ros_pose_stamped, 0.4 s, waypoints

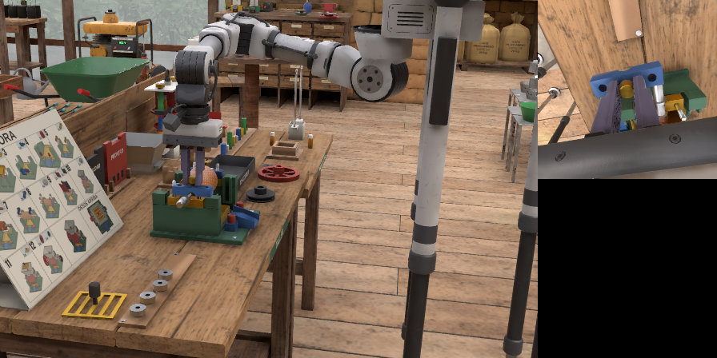R 590 277 966, 0 1 -100, 100 3 1, 15. Base. Camera 191 1586 1399, 17 -94 -30, -98 -19 2
pose: {position: {x: 0.5903, y: 0.2766, z: 0.9662}, orientation: {x: -0.697, y: -0.717, z: -0.005, w: 0.001}}
gripper: {position: 0.0150}
base: {forward: 0.0000, left: 0.0000, turn_left: 0.000}

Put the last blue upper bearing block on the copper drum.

pose: {position: {x: 0.6270, y: 0.1965, z: 0.9839}, orientation: {x: -0.705, y: -0.710, z: -0.002, w: 0.001}}
gripper: {position: 0.0001}
base: {forward: -0.0007, left: 0.0000, turn_left: 0.000}
